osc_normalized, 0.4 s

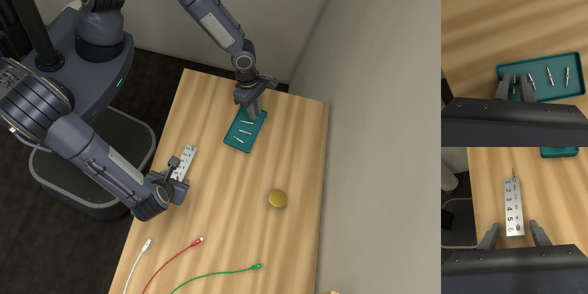R 504 -163 22, -4 63 -78, 100 6 0, 58. L 623 158 22, 40 -10 -91, -24 -97 0, 19. Camera 685 -513 988, -10 46 -88, 90 42 12

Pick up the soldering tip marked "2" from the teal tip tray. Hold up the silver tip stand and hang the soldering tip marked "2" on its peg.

[0.003, 0.005, -0.019, 0.003, 0.004, 0.001, -0.05, -0.003, 0.001, -0.011, 0.000, 0.000, 0.000, 0.65]
